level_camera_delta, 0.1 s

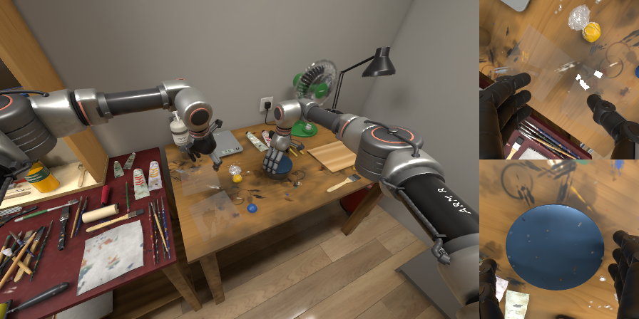R 171 523 603, 1 100 2, -63 2 -78, 126, tips 0 -86 139, 23 72 146, 0 74 146, -23 71 146. L -117 420 481, -2 97 26, 78 17 -60, 69, tips 0 44 145, 23 -43 147, 0 -43 147, -23 -43 146. Base. Head 0 41. Camera 1395, 0 65 76, 100 0 0

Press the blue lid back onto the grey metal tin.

R511458484500500500500t500499499i500511496m500509496r500511496 L500500500500500500501t500500500i500500500m500500500r500501500 B500500500 E501500
